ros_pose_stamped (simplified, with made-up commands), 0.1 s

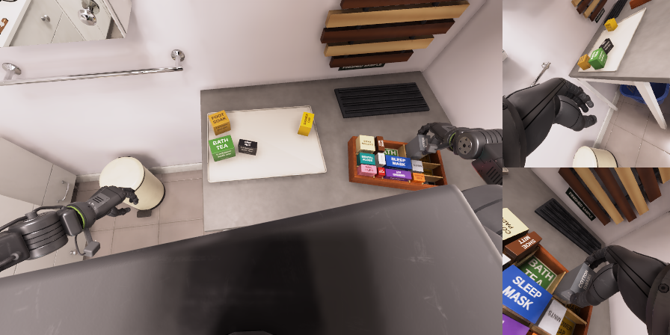R 347 -625 123, 1 -13 -99, 94 -33 6, 52, tips 13 7 105, 20 71 105, 5 71 105, -8 36 47, -18 35 43. L 323 283 141, 8 -6 -99, -78 61 -10, 12, tips 13 -26 105, 20 -52 105, 6 -51 105, -9 -34 56, -18 -33 50. Base. Head -12 66. Camera 110 -13 729, 40 -8 -91, -20 -98 0
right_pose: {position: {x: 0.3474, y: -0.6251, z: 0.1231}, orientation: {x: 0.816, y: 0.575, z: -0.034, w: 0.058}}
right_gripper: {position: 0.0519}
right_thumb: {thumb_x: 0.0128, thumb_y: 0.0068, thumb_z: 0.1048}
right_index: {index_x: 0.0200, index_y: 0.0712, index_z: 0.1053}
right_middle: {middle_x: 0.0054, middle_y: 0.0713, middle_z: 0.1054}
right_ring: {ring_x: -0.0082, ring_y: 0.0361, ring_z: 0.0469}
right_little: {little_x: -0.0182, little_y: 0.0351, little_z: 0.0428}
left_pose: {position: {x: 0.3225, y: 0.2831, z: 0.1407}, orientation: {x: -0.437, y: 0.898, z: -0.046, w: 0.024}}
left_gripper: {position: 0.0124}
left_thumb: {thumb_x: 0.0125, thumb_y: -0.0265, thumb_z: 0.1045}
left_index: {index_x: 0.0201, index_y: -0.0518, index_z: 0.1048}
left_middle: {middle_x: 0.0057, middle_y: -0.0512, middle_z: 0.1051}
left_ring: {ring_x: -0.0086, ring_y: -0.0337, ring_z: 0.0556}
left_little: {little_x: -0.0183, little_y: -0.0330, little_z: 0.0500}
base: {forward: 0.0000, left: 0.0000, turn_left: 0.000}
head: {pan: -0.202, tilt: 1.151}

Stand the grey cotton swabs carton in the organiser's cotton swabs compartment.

right_pose: {position: {x: 0.3462, y: -0.6225, z: 0.1205}, orientation: {x: 0.815, y: 0.575, z: -0.034, w: 0.058}}
right_gripper: {position: 0.0371}
right_thumb: {thumb_x: 0.0136, thumb_y: 0.0193, thumb_z: 0.1042}
right_index: {index_x: 0.0190, index_y: 0.0645, index_z: 0.1051}
right_middle: {middle_x: 0.0052, middle_y: 0.0655, middle_z: 0.1049}
right_ring: {ring_x: -0.0084, ring_y: 0.0355, ring_z: 0.0465}
right_little: {little_x: -0.0180, little_y: 0.0351, little_z: 0.0428}
left_pose: {position: {x: 0.3226, y: 0.2830, z: 0.1407}, orientation: {x: -0.437, y: 0.898, z: -0.046, w: 0.024}}
left_gripper: {position: 0.0121}
left_thumb: {thumb_x: 0.0126, thumb_y: -0.0263, thumb_z: 0.1041}
left_middle: {middle_x: 0.0057, middle_y: -0.0508, middle_z: 0.1044}
left_ring: {ring_x: -0.0086, ring_y: -0.0337, ring_z: 0.0557}
left_little: {little_x: -0.0181, little_y: -0.0331, little_z: 0.0501}
base: {forward: 0.0000, left: -0.0001, turn_left: 0.000}
head: {pan: -0.202, tilt: 1.150}
